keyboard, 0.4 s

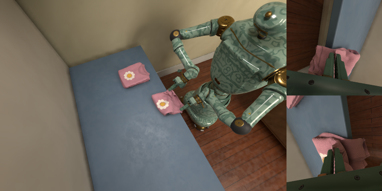R 191 909 518, -66 70 -27, 65 71 27, 5. L 269 950 370, -76 55 -33, -51 -83 -21, 4. Base. Camera 971, -2 89 46, 100 2 0

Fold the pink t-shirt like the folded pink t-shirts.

R> z2 L> x4
